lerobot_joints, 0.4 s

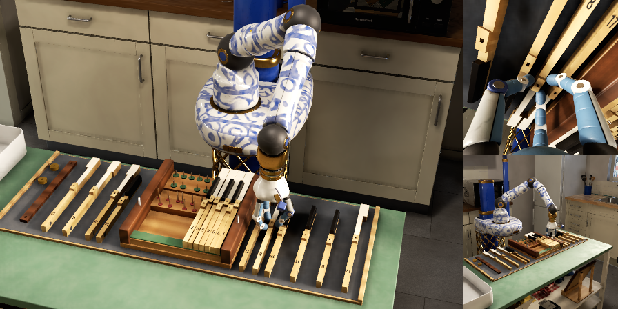R joints -57 52 -43 99 47 49 82, 495 216 40, 0 1 -100, -1 -100 -1, 25, tips 0 -21 146, 18 10 146, -18 10 147. Torso joints 519. Base. Camera 1909 507 1197, -80 -23 -55, -27 96 1
{"j1.pos": -56.8, "j2.pos": 51.9, "j3.pos": -43.3, "j4.pos": 98.8, "j5.pos": 46.6, "j6.pos": 48.9, "j7.pos": 82.5, "grip.pos": 17, "thumb_x.pos": 0.0, "thumb_y.pos": -20.8, "thumb_z.pos": 146.3, "index_x.pos": 17.5, "index_y.pos": 9.9, "index_z.pos": 146.2, "middle_x.pos": -17.7, "middle_y.pos": 9.9, "middle_z.pos": 146.6, "t1.pos": 518.8, "forward.pos": 0.0, "left.pos": 0.0, "turn_left.pos": 0.0}

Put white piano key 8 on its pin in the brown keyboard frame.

{"j1.pos": -56.8, "j2.pos": 51.9, "j3.pos": -43.4, "j4.pos": 98.8, "j5.pos": 46.7, "j6.pos": 48.9, "j7.pos": 82.5, "grip.pos": 11, "thumb_x.pos": 0.0, "thumb_y.pos": -15.8, "thumb_z.pos": 146.3, "index_x.pos": 14.7, "index_y.pos": 7.7, "index_z.pos": 145.6, "middle_x.pos": -13.6, "middle_y.pos": 8.1, "middle_z.pos": 145.9, "t1.pos": 518.8, "forward.pos": 0.1, "left.pos": 0.0, "turn_left.pos": 0.0}
